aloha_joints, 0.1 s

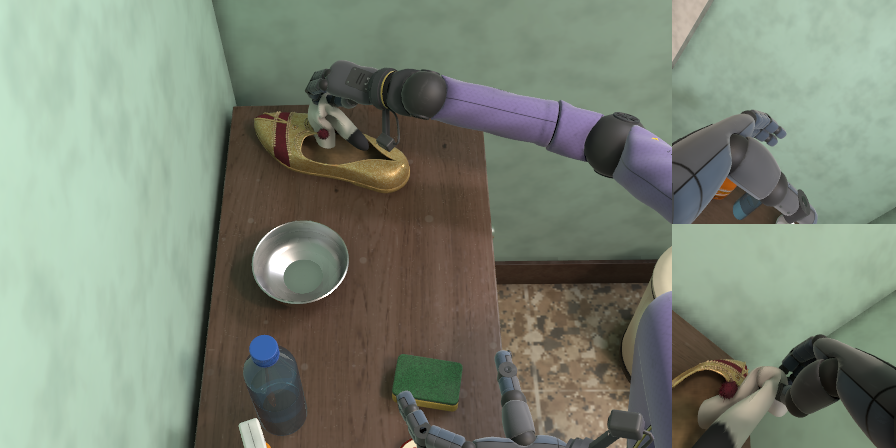R joints 37 59 -9 72 23 -36 22, 622 -681 115, 40 -41 -82, 81 -26 52, 0, tips 16 36 103, 26 51 107, 7 51 107. L joints 93 13 -54 132 23 -97 149, 457 -37 438, 43 -90 -11, -90 -44 5, 83, tips 17 11 104, 26 -92 107, 7 -92 107. Torso joints 264. Camera 515 298 1228, 6 -55 -83, -100 -2 -6
[1.618, 0.235, -0.942, 2.301, 0.399, -1.694, 2.608, 1.00, 0.017, 0.011, 0.104, 0.026, -0.092, 0.107, 0.007, -0.092, 0.107, 0.645, 1.027, -0.164, 1.257, 0.400, -0.623, 0.376, 0.00, 0.016, 0.036, 0.103, 0.026, 0.051, 0.107, 0.007, 0.051, 0.107, 0.264]

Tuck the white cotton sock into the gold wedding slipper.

[1.619, 0.235, -0.942, 2.302, 0.399, -1.694, 2.608, 1.00, 0.017, 0.011, 0.104, 0.026, -0.092, 0.107, 0.007, -0.092, 0.107, 0.636, 0.998, -0.151, 1.236, 0.352, -0.594, 0.399, 0.00, 0.021, 0.063, 0.088, 0.026, 0.028, 0.094, 0.007, 0.038, 0.100, 0.264]
